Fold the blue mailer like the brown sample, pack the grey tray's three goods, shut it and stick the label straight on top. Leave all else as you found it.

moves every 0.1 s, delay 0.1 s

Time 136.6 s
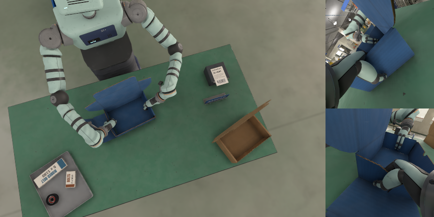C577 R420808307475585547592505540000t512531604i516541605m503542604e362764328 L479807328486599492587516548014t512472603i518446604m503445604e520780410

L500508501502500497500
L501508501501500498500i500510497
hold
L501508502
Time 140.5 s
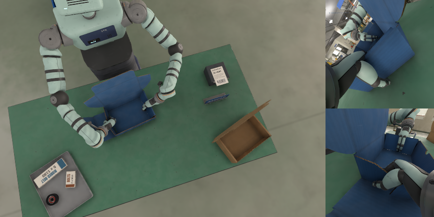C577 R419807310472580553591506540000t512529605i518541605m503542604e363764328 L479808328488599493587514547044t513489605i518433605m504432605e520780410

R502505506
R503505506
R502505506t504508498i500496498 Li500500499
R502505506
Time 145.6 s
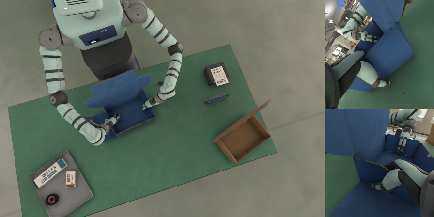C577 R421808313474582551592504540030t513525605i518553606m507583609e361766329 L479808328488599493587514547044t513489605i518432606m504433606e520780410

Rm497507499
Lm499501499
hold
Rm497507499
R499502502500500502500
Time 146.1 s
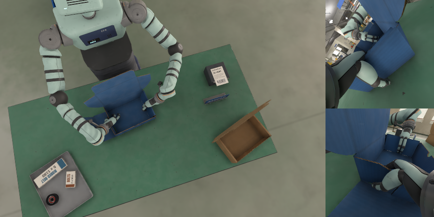C577 R421808313474582552592504540031t513526605i518553606m507585608e360766329 L479808328488599493587514547044t513489605i518432606m503433605e520780410

R500499501500500500500
R501498502501500498500m497507499
R501498503502500496500m496507499
R500499504503500494500m498506498
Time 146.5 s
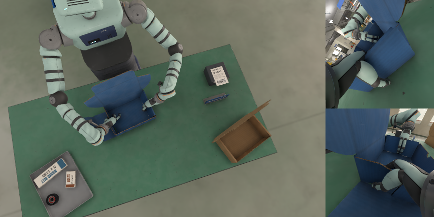C577 R421808313478582553592499540035t512525605i518553606m504593607e359767329 L479808328488599493587514547044t513489605i518432606m503433605e520780410

R500500505504500493500m499506498
Rm501506498 Lm501500501
Rm501506498
R500499501500500500500m501506498
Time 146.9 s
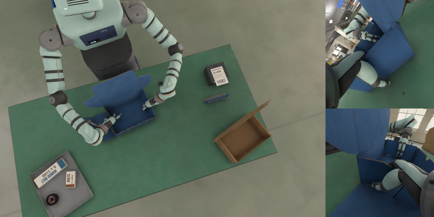C577 R422808314483581556592492540039t512525605i518553606m503601605e358769330 L479808328488599493587514547044t513489605i518432606m504432606e520780410

Rm500506498 L500499501m500501500
Rm500506497
Rm500506497
Rm500506497
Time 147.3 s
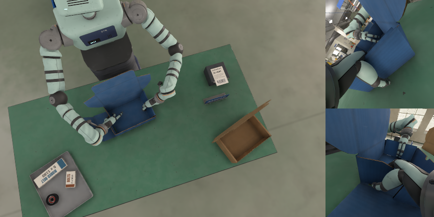C577 R422808314483581556591492540042t512525605i518553606m504607602e358769330 L479808328488599493587514547044t513489605i518432606m504432606e520780410

Rm500506497 Lm500501499
Rm500506496 L500501501
Rm500506496 L500503502
R500499502m500506496 L501504502
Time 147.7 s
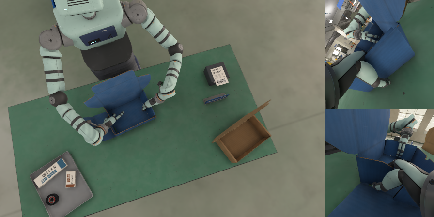C577 R422808314483581556591492540046t512525605i518553606m504615598e358769330 L479808328488599493587514547044t513489605i518432606m504432605e520780410

R500499502500500499500m500505496
Rm500504496 Lm499502500
Rm500504497
Rm500503498
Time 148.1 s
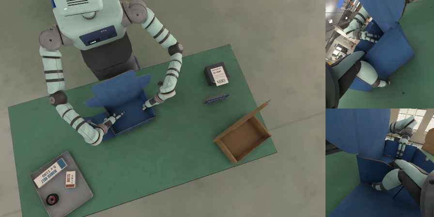C577 R422808314484582555591491540049t512525605i518553606m504621593e358769330 L479808328488599494587513547044t513489605i518432606m503432605e520780410

Rm500501499 Lm500501500
Rm500501499
Rm500500499
hold
R500500501
hold
Lm501501500
hold
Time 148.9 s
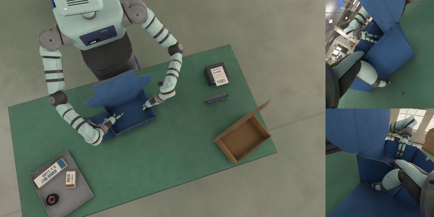C577 R422808314484582555591491540050t512525605i518553606m504623591e358769330 L479808328488599494587513547044t513489605i518432606m504432605e520780410

R500500502
R499501504
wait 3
Rt501509498i500494498
Ri501494498 Lm499501500
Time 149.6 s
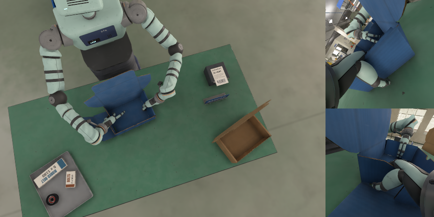C577 R421809315484582555591492540050t512525605i518553606m504623591e357770330 L479808328488599494587513547044t513489605i518432606m504432605e520780410

Rt501509498i501494498
Rt501509498i500494498
R501499501i499494498
R501499501501500500500i499494498
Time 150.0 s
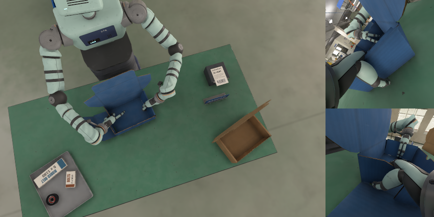C577 R421809315483582555591492540043t513528605i518545603m504623591e357770330 L479808328488599494587513547044t513489605i518432606m503433605e520780410

Ri499495497
Ri500495497
Ri500495497
Lm501500501
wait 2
R501500501499500499500 Lm500501500
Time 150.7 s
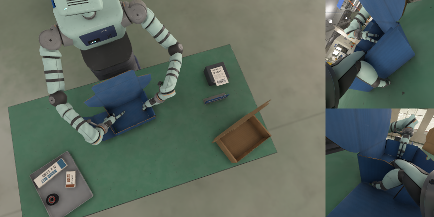C577 R421809315483582555591492540041t513528605i518540601m504623591e358770330 L479808328488599494587514547044t513489605i518432606m504432606e520780410

R501502500497500498500 Lm500501499
hold
hold
hold
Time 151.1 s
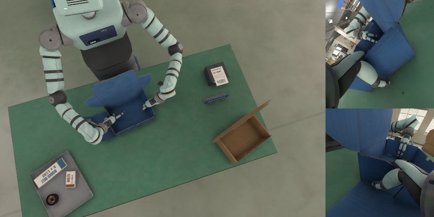C577 R422809315484583553591492540041t514528605i518540601m504623591e357770331 L479808328488599494587513547044t513489605i518432606m504432605e520780410

L500502501
R500501501 Lm499500500
R500501501499500499500 L500501501
hold
R500501501 Lm500501500
hold
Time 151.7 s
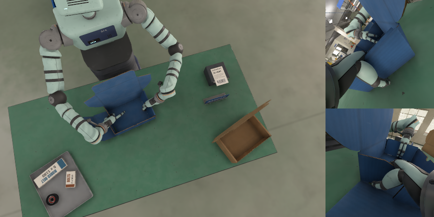C577 R422809315485584552591492541041t515528605i518540601m504623591e357770331 L479808328488599494587514547044t513489605i518432606m503432605e520780410

hold
Rt501519493i499492495
Rt501520493
hold
Ri495492495
hold
Lm500502500
Rt501518493
Lm501502500
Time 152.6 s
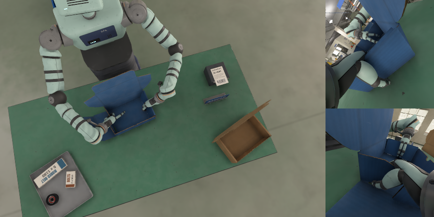C577 R422809314484584552591492541040t515529605i521540600m504623591e357770331 L479808328488599494587514547044t513489605i518432606m503432605e520780410

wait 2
R500501501500501501500 Lm500501499
R499501501499501502500
R498501501498500503500
R498502500
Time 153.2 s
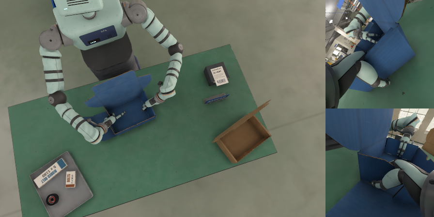C577 R421809314483585550591495540039t516530605i521540601m504623591e356770330 L479808328488599494587514547044t513489605i518432606m504433605e520780410

R499501500500500501500
R499501501
hold
R499501501500500500500 Lm499501500
hold
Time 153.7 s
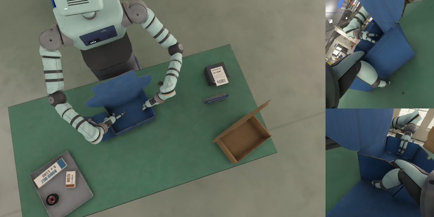C577 R421810314481585550592497540039t516531604i522541601m504623591e356769330 L479808328488599494587514547044t513489605i518432606m503432605e520780410

hold
R499502501499500500500
R499502501498500499500
R499502501 Lm500501501
R499503500499500499500 Lm501501501
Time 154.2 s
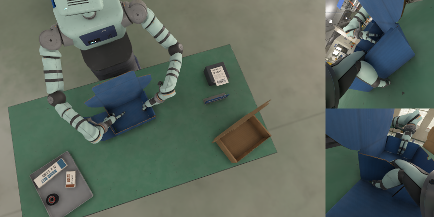C577 R421810314482586548592497540039t516531604i522541601m504623591e356770330 L479808328488599494587514547044t513489605i518432606m503432605e520780410

hold
hold
hold
R499503502 Lm500501499
R499504502
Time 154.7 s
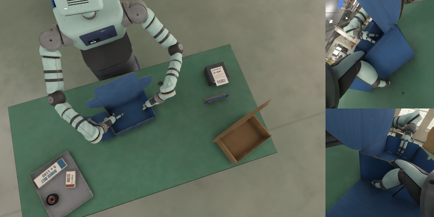C577 R421810314482586548592497540039t517531604i522541601m504623591e356770330 L479808328488599494587514547044t513489605i518432606m504432606e520780410

hold
hold
L501501501500501500500t500495500i500505500
L501500502500501499500
L501500502501501498500t500495500i500501500m499500500
